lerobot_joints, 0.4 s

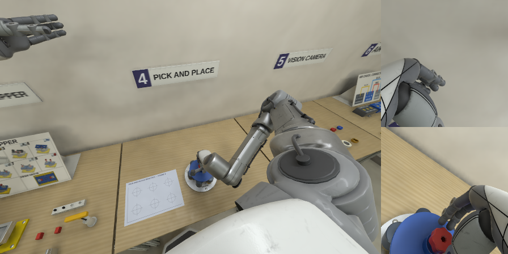R joints 54 65 -118 141 -3 -89 134, 391 -261 118, 0 -1 -100, 94 -34 0, 46, tips 13 20 134, 26 82 136, 7 82 135, -11 43 71. L joints 58 47 -20 109 76 -37 99, 694 77 713, -6 -99 9, -100 7 1, 104, tips 9 10 133, 25 -112 135, 7 -113 135, -11 -113 131. Torso joints 900. Camera 127 -40 761, 61 -35 -71, -49 -87 0
{"right_j1.pos": 53.6, "right_j2.pos": 65.0, "right_j3.pos": -118.4, "right_j4.pos": 141.5, "right_j5.pos": -3.5, "right_j6.pos": -89.1, "right_j7.pos": 134.1, "right_grip.pos": 45, "right_thumb_x.pos": 13.5, "right_thumb_y.pos": 19.6, "right_thumb_z.pos": 134.0, "right_index_x.pos": 25.7, "right_index_y.pos": 82.0, "right_index_z.pos": 135.7, "right_middle_x.pos": 7.0, "right_middle_y.pos": 82.4, "right_middle_z.pos": 135.3, "right_ring_x.pos": -11.0, "right_ring_y.pos": 43.1, "right_ring_z.pos": 70.9, "left_j1.pos": 57.6, "left_j2.pos": 47.0, "left_j3.pos": -19.7, "left_j4.pos": 109.3, "left_j5.pos": 76.2, "left_j6.pos": -37.0, "left_j7.pos": 99.0, "left_grip.pos": 100, "left_thumb_x.pos": 8.8, "left_thumb_y.pos": 9.9, "left_thumb_z.pos": 133.1, "left_index_x.pos": 24.9, "left_index_y.pos": -112.5, "left_index_z.pos": 134.8, "left_middle_x.pos": 6.5, "left_middle_y.pos": -112.5, "left_middle_z.pos": 135.3, "left_ring_x.pos": -11.4, "left_ring_y.pos": -113.2, "left_ring_z.pos": 131.3, "t1.pos": 900.4}

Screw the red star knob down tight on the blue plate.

{"right_j1.pos": 61.3, "right_j2.pos": 78.3, "right_j3.pos": -126.2, "right_j4.pos": 131.8, "right_j5.pos": -25.7, "right_j6.pos": -39.8, "right_j7.pos": 105.7, "right_grip.pos": 45, "right_thumb_x.pos": 13.5, "right_thumb_y.pos": 19.6, "right_thumb_z.pos": 134.0, "right_index_x.pos": 25.7, "right_index_y.pos": 81.2, "right_index_z.pos": 135.7, "right_middle_x.pos": 7.0, "right_middle_y.pos": 82.5, "right_middle_z.pos": 135.2, "right_ring_x.pos": -11.0, "right_ring_y.pos": 43.1, "right_ring_z.pos": 71.1, "left_j1.pos": 57.6, "left_j2.pos": 47.0, "left_j3.pos": -19.8, "left_j4.pos": 109.1, "left_j5.pos": 76.2, "left_j6.pos": -37.0, "left_j7.pos": 98.9, "left_grip.pos": 100, "left_thumb_x.pos": 8.8, "left_thumb_y.pos": 9.9, "left_thumb_z.pos": 133.1, "left_index_x.pos": 24.9, "left_index_y.pos": -112.5, "left_index_z.pos": 134.8, "left_middle_x.pos": 6.5, "left_middle_y.pos": -112.5, "left_middle_z.pos": 135.3, "left_ring_x.pos": -11.4, "left_ring_y.pos": -113.2, "left_ring_z.pos": 131.3, "t1.pos": 900.4}
